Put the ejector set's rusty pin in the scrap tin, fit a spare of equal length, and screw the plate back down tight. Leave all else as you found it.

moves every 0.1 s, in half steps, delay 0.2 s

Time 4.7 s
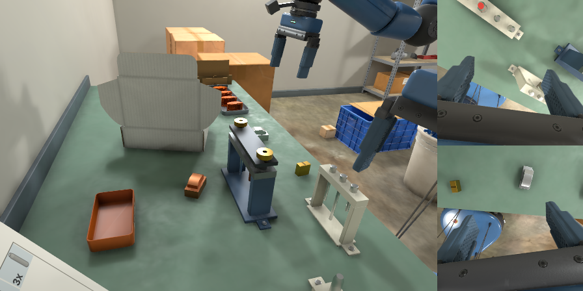C530 R547547429487599498451495587094e629517434 L554552312484599502440488579094e638521323

hold
R498498505500502504500 L497496504497502504500
R495496512500504509500 L493490513497506511500
R493490524500510516500 L488480525493510520500
R489486538499514528500 L482470537488514529500
R485484547498516535500 L475464546484518538500
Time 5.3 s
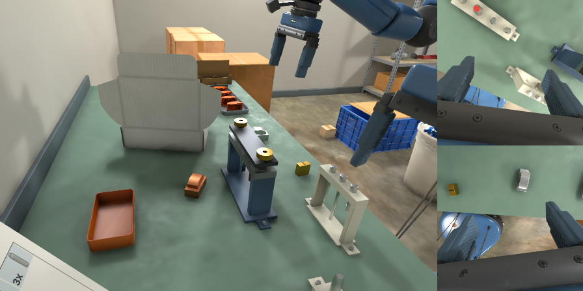C530 R546546432480598499455492589094e631518435 L552550315476597500444486582094e641522325

R483482552498518538500 L475460550482518542500
R482480555495520541500 L473456551479518541500
R480478556493520542500 L473456551477518542500
R481478553492518541500 L474458548478516539500
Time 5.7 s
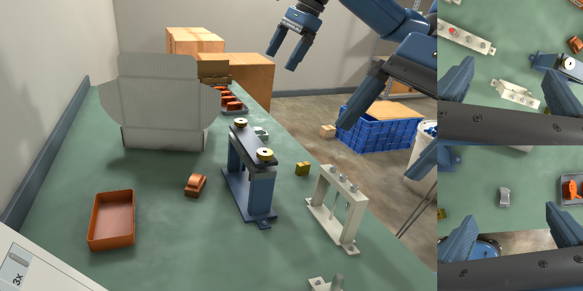C530 R542542443454589502472483594094e642523438 L547542325448585493460484590094e650525329

R482480551493516538500 L475460546477514537500
R487484539494512531500 L480466538480512531500
R491488525495508521500 L487476526486508521500
R496492514499504510500 L492488514492504511500
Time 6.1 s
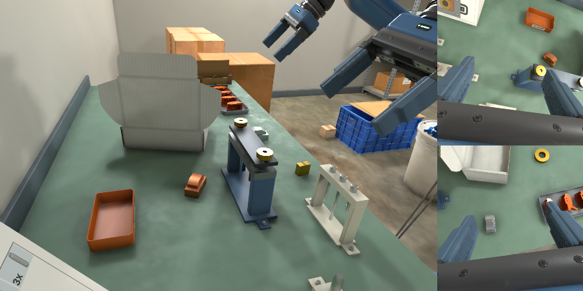C530 R538538454432573505488482598094e652526440 L542533335426566487475490596094e657527331

R498498505500502504500
hold
hold
L502498499
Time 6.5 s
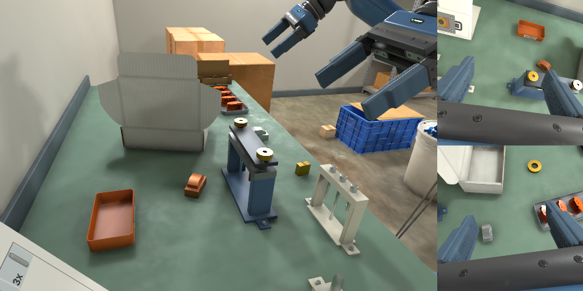C530 R538537456428569506491483598094e653526440 L540532337422562486477492597094e658527332

B502500500
B507499500
B513499500
L496504500500500500500 B520499500
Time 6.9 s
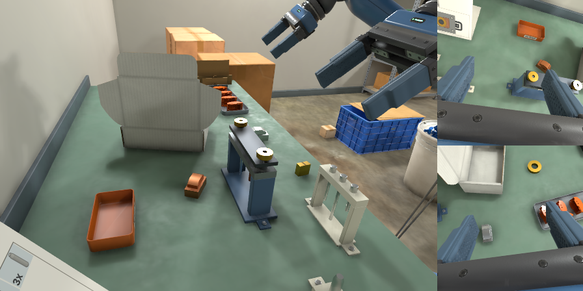C530 R537537456428569506491483598094e652526440 L540531337422562487477492597094e657527332

B525498500
B529498500
B532498500
B533498500
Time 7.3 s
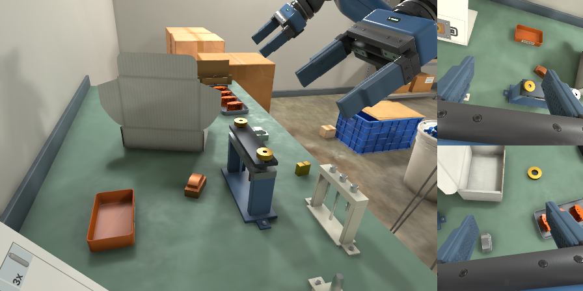C530 R526537457428569506491483598094e642526441 L529532338422562487477492597094e647527332

B533497500
B531498499
B528498499
B524498500
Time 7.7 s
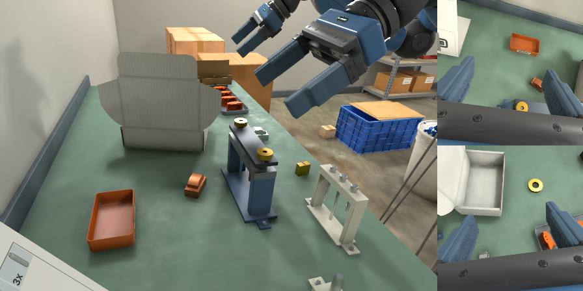C530 R512537458428569506491483598094e627526442 L514532339422562487477492597094e632527333

B520498500
B514499500
R504496500 L504496500 B507500500
hold
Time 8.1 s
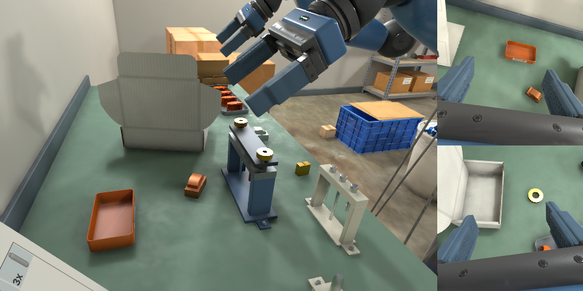C530 R502537458428569506491483598094e618526442 L504532340423562487477492597094e623527334

hold
hold
hold
hold
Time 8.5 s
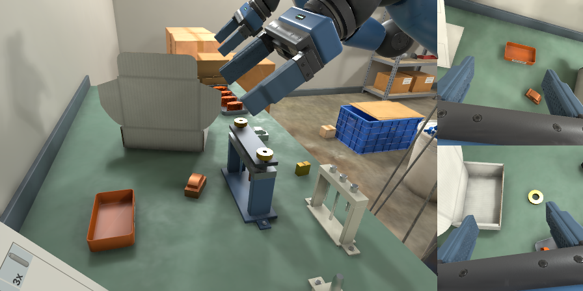C530 R503537458428569506491483598094e618526442 L505531339422561487477492597094e623527334

hold
L502508504501500493497
L510514510501500486489
L518524517504502473500
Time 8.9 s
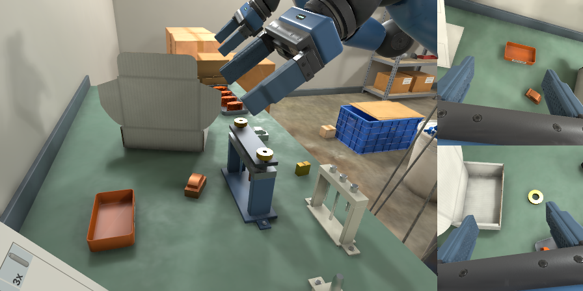C530 R502537458428569506491483598094e618526442 L505532340424563487477492597094e622527334

L524536523505502463481
L526542527507502458500
L525544530507504455492
L525542530507504455500
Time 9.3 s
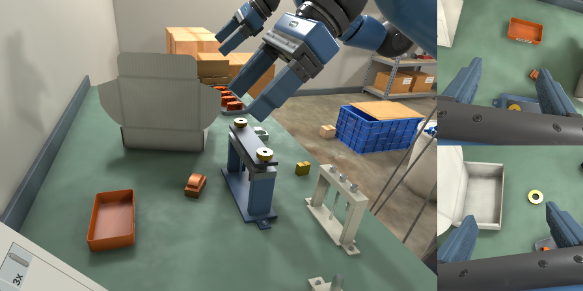C530 R503537458428569506491483598094e618526442 L510539344442580490476495597075e616525336

L527540529507502455491
L530538527507502455500
L530538527507504455493
L528538526508504459500
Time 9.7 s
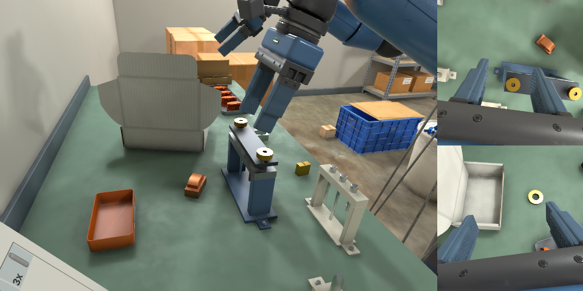C530 R502537458428569506491483598094e618526442 L517550351476597496478499597052e605522338

L524536523506502465500
L516528516505502475500
L509518509502502487500
L504510503502500495500
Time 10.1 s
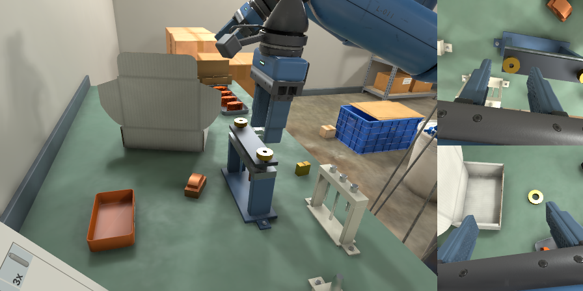C530 R502537458428569506491483598094e618526442 L521557356499600500480500598051e598518340

hold
hold
hold
L500510500500484500500
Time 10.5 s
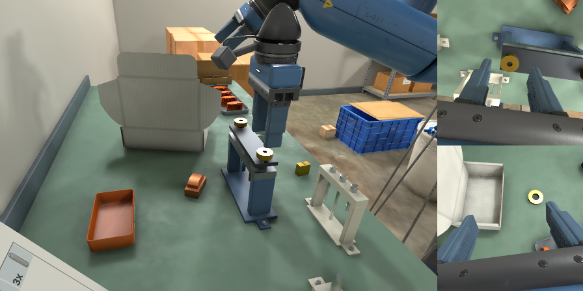C530 R502537458428569506491483598094e618526442 L521558356500600500479500598051e597518340

L501522502500470500493
L503534501498464501500
L502540499498464501488
L500532500501478502500
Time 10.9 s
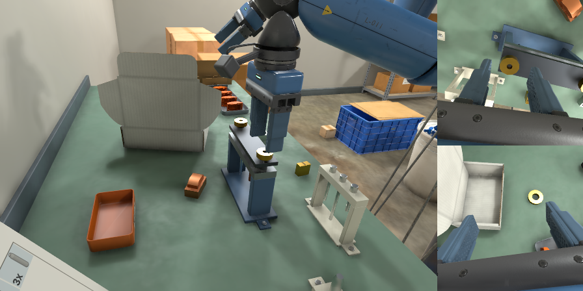C530 R502537458428569506491483598094e618526442 L522562356500600500462500592051e598519340

L500520500
L500510500
L500504500500500500500
hold
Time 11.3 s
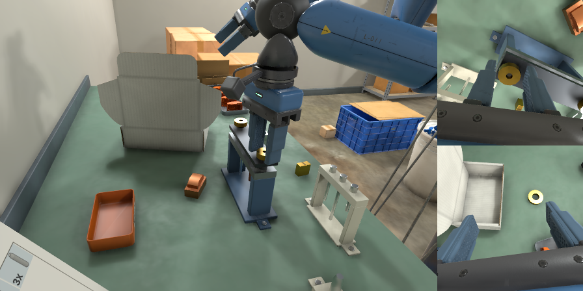C530 R502537458428569506491483598094e618526442 L522568356500600500453500588039e599519339

L500498500500500500461
hold
hold
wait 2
L501500502
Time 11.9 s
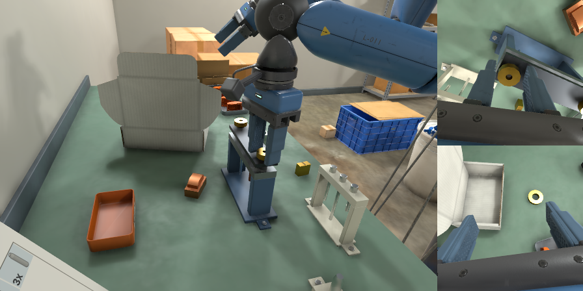C530 R502537458428569506491483598094e618526442 L522568356500600500453500588029e599519339

hold
hold
L501500502500456500500
L501500502500410500500
L501500502500394500500
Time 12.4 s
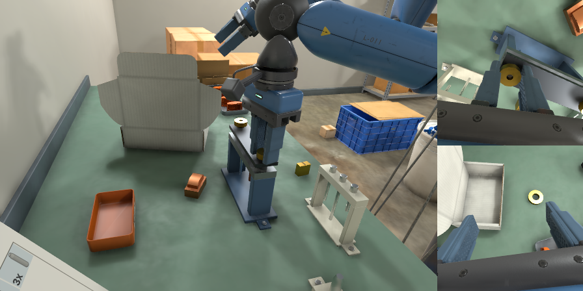C530 R502537458428569506491483598094e618526442 L522568356500600500449500586028e599519339

L499500503500394500500
L499500503500394500500
L499500503500392500500
L499500503500392500500
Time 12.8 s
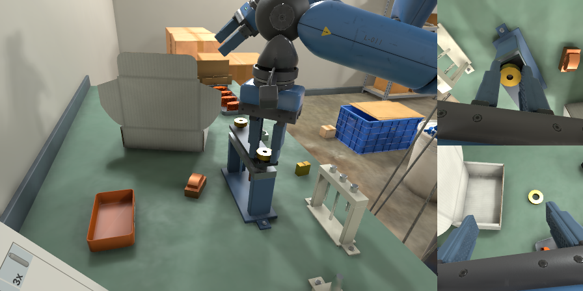C530 R503537458428569506491482598094e618526442 L522568356500600500401500515028e599519339

L497500504500392500500
L497500504500394500500
L497498504500394500500
L496498502500392500500
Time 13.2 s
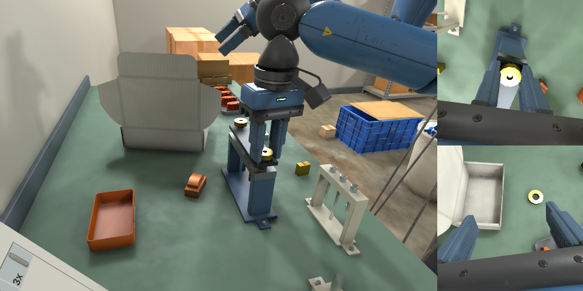C530 R503537458428569506491483598094e618526442 L522567356500600500415500448028e599519339

L495498503500392500500
L495498503500392500500
L494498501498392501500
L494498501498392501500
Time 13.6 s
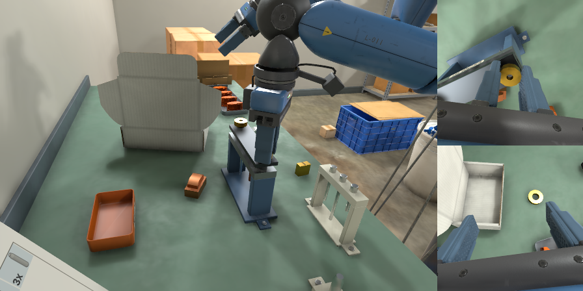C530 R503537458428569506491483598094e618526442 L522567356501600500478500402028e599519339

L494498501499392503500
L496498500499392503500
L495498498498394501500
L495498498498394501500
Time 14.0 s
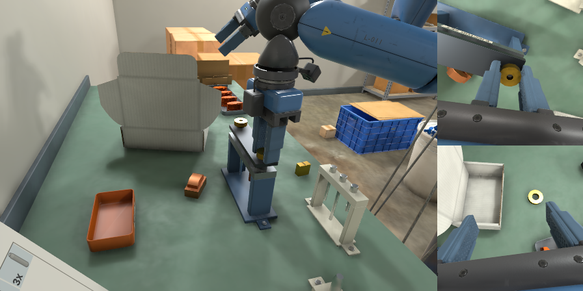C530 R503537458428569506491483598094e618526442 L522567356501600500556500417028e599519339

L495498498498392501500
L496498497498392501500
L496498497498392501500
L496498497498392501500
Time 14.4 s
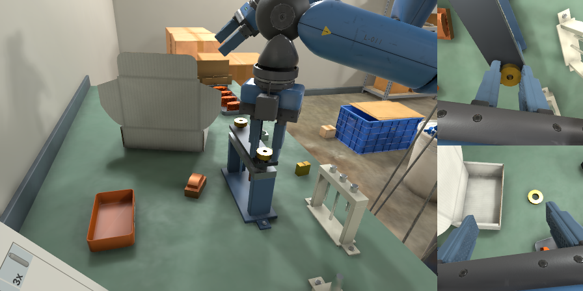C530 R503537458428569506491483598094e618526442 L522567356500600501598500482028e599519339

L498498496498392501500
L499498498498392501500
L499498498498398501511
L499498498500420500500
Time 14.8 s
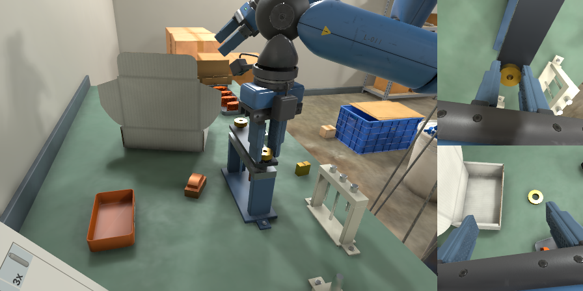C530 R502537458428569506491483598094e618526442 L522567356500600500574500567028e599519339

L499498498500448500500
L502500499497474499500
hold
L500500500500500500500
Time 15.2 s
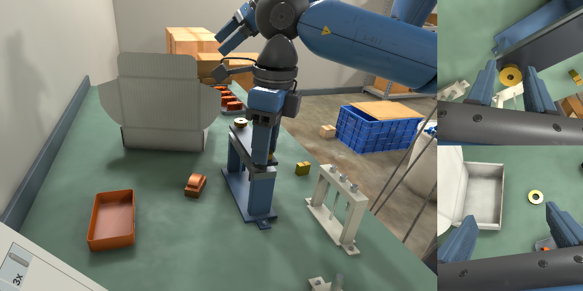C530 R502537458428569506491483598094e618526442 L522567356500600500540500592039e599519339

hold
hold
hold
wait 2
L503498501
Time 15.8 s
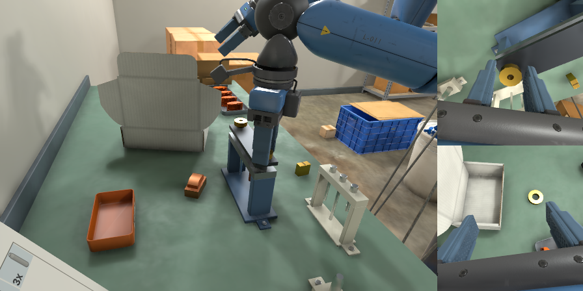C530 R502537458428569506491483598094e618526442 L522567356500600500540500592039e599519339

hold
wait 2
L500500500500544500500
L500500500500590500500
L500500500500606500500
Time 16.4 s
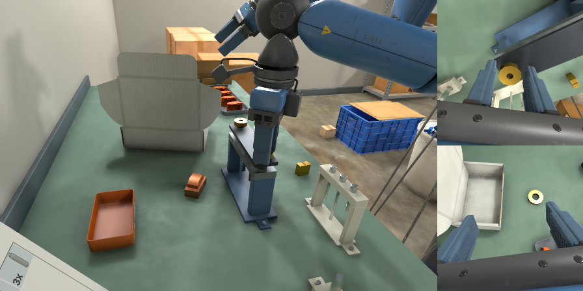C530 R502537458428569506491483598094e618526442 L522567356500600500551500586039e599519339

L500500500500604500500
L502500499500606500500
L502498499500606500500
L500498500500606500500
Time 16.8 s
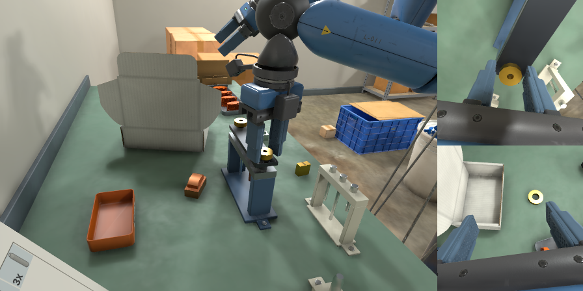C530 R502537458428569506491483598094e618526442 L522567356500600500595500533039e599519339

L500500500500606500500
L500500500500606500500
L500500500500606500500
L500498500500606500500
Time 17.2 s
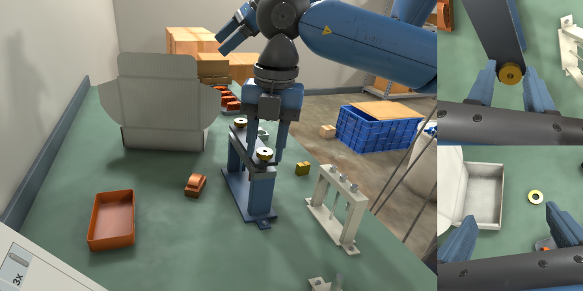C530 R502537458428569506491483598094e618526442 L522567356500600500589500454039e600519339

L500498500499606498500
L500500500499606498500
L500500500500606500500
L502500499500606500500
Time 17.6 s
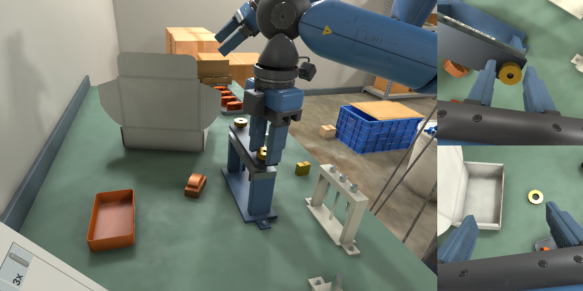C530 R502537458428569506491483598094e618526442 L522567356500600500528500404039e599519339

L502500499500606500500
L500498500500606500500
L500498500500606500500
L500500500500606500500
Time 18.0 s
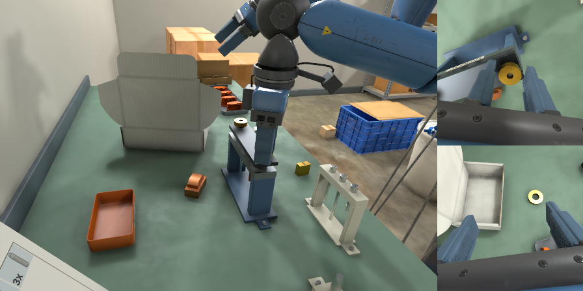C530 R502537458428569506491483598094e618526442 L522567356500600500450500413039e599519339

L500500500500606500500
L500500500500606500500
L501498502500606500500
L501498502500606500500
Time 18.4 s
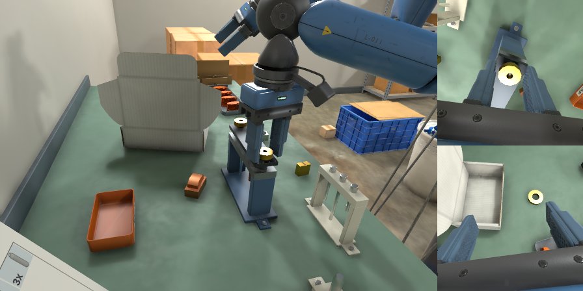C530 R502537458428569506491483598094e618526442 L522567356500600500403500476039e599519339

L500500500500606500500
L502500499500606500500
L502500499500602500483
L500500500500580500500
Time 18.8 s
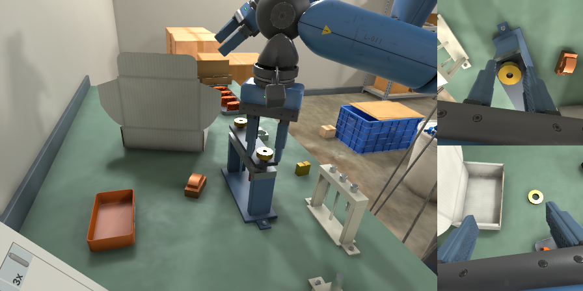C530 R502537458428569506491483598094e618526442 L522567356500600500415500553039e599519339

L500500500500552500500
L500498500500526500500
hold
hold
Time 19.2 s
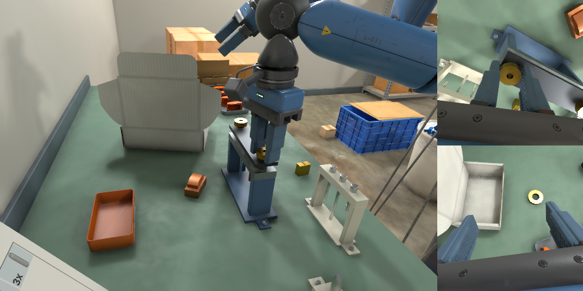C530 R502537458428569506491483598094e618526442 L522567356500600500453500588029e599519339

hold
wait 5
L498498501500456500500
L498498501500410500500
L498498501498394501500
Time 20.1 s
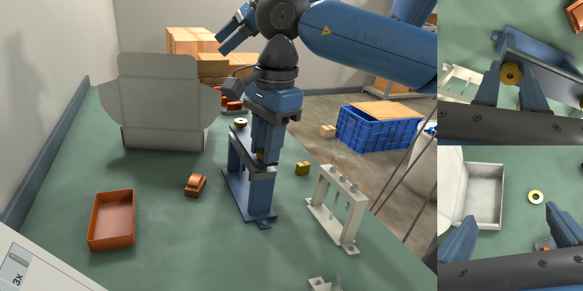C530 R502537458428569506491483598094e618526442 L522567356500600500443500582028e599519339

L498498501498394501500
L498498501500394500500
L498498501500392500500
L498498501500392500500
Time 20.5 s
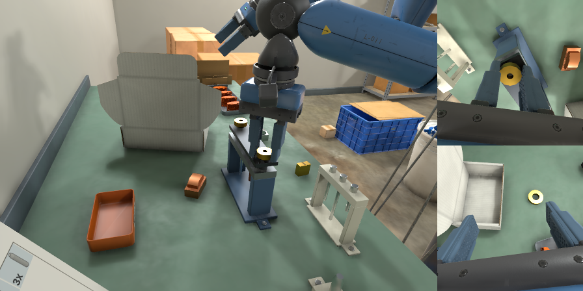C530 R502537458428569506491483598094e618526442 L522567356500600500404500526028e599519339

L498498501500394500500
L498498501500394500500
L498498501500394500500
L498498501500392500500
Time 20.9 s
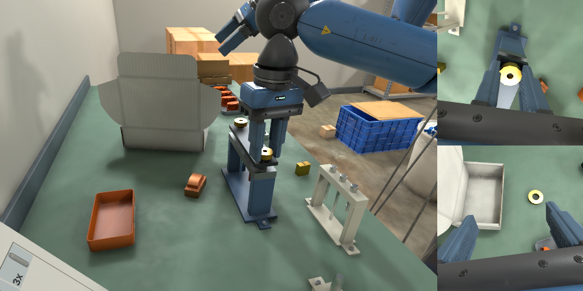C530 R502537458428569506491483598094e618526442 L522567356500600500414500448028e599519339

L498498501499392503500
L498498501499394503500
L498498501500394500500
L498498501500394500500
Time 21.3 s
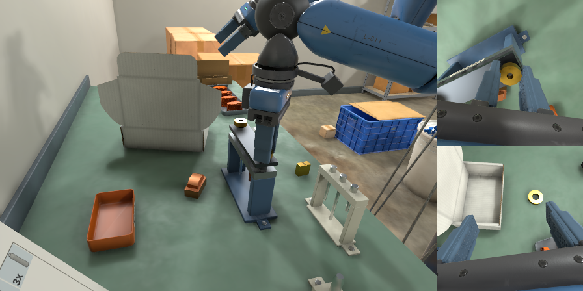C530 R502537458428569506491483598094e618526442 L522567356500600500488500401028e599519339

L498498501500392500500
L498498501500394500500
L498498501498394501500
L498498501498392501500
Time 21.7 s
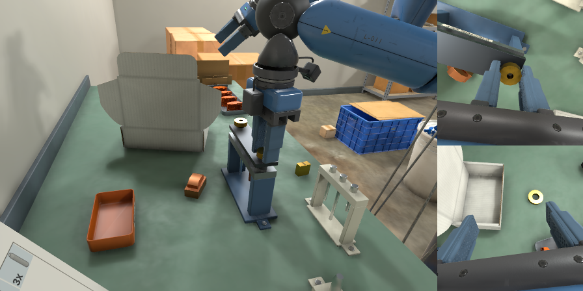C530 R502537458428569506491483598094e618526442 L522567356500600500555500417028e599519339

L498498501500392500500
L498498501500394500500
L498498501500394500500
L498498501500394500500
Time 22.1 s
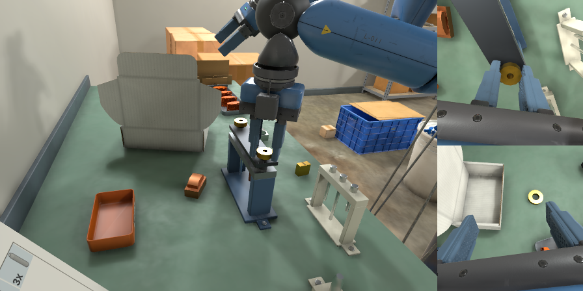C530 R502537458428569506491483598094e618526442 L522567356500600500598500482028e599519339

L498498501500394500500
L498498501498392501500
L498498501498398501510
L498498501500422500500
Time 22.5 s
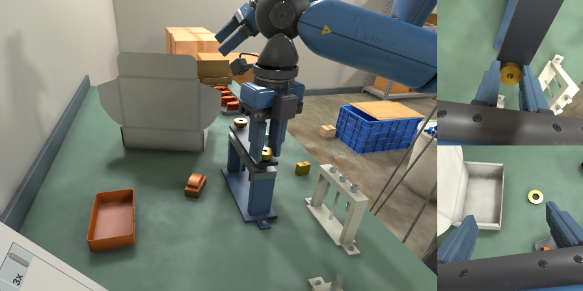C530 R502537458428569506491483598094e618526442 L522567356500600500581500559028e599519339

L498498501501448502500
L498498501499472503500
hold
hold
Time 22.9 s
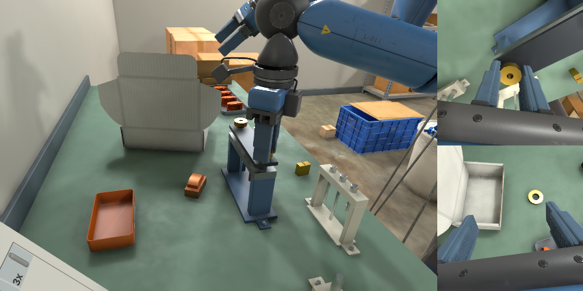C530 R502537458428569506491483598094e618526442 L522567356500600500540500592038e599519339

hold
hold
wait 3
L502500499
hold
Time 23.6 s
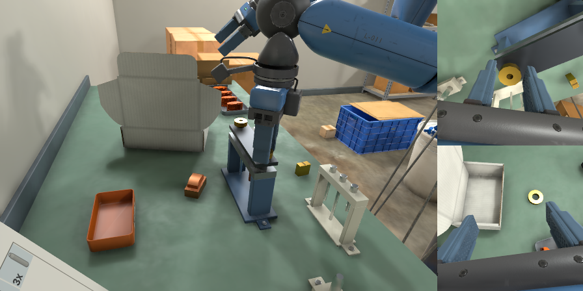C530 R502537458428569506491483598094e618526442 L522567356500600500540500592038e599519339

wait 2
L500500500500546500500
L500500500500590500500
L500498500500604500500
L500498500499606498500
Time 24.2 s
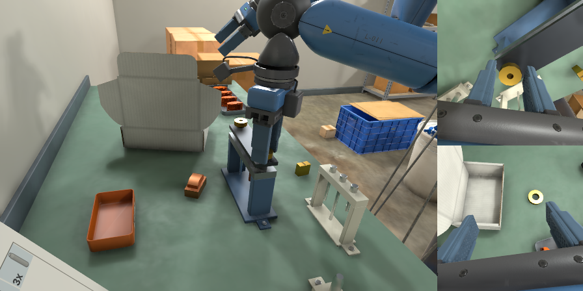C530 R502537458428569506491483598094e618526442 L522567356500600500568500574038e600519339

L500500500499608498500
L500500500500606500500
L502500499500606500500
L502500499500606500500
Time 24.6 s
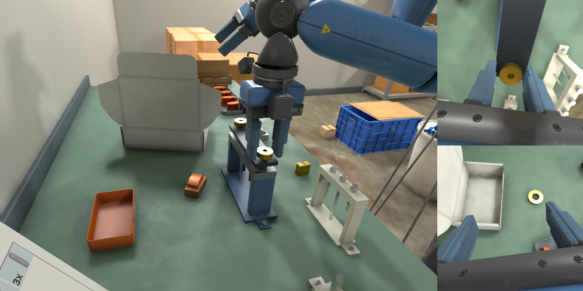C530 R502537458428569506491483598094e618526442 L522567356500600500600500502038e599519339

L500498500502606499500
L500498500502608499500
L500500500500606500500
L500500500500606500500
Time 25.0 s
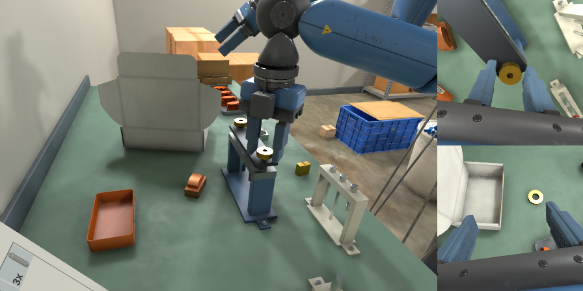C530 R502537458428569506491483598094e618526442 L522567356500600500570500429038e599519339

L501500502500608500500
L500500500500606500500
L502500499500606500500
L502498499500606500500
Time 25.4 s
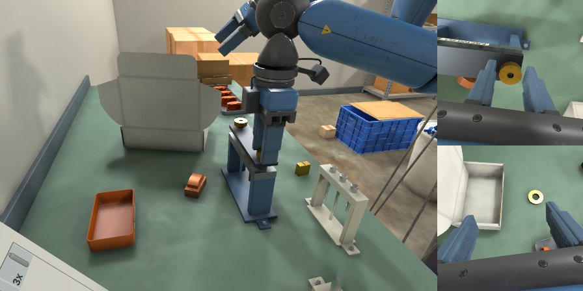C530 R502537458428569506491483598094e618526442 L522567356500600500497500400038e599519339

L500498500500608500500
L500500500500606500500
L500500500500606500500
L500500500500608500500
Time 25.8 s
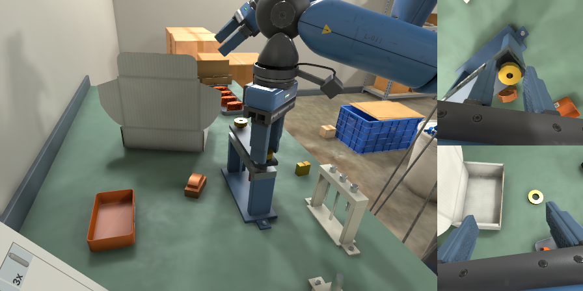C530 R502537458428569506491483598094e618526442 L522567356500600500426500433038e599519339

L500498500500606500500
L502500499500606500500
L500500500500608500500
L500500500500606500500
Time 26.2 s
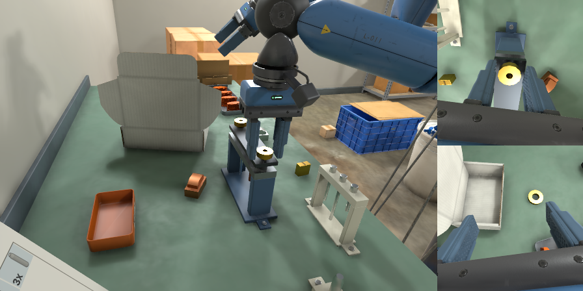C530 R502537458428569506491483598094e618526442 L522567356500600500400500508038e599519339

L501498502500606500500
L503500501500606500500
L502500499500608500500
L500498500500604500483
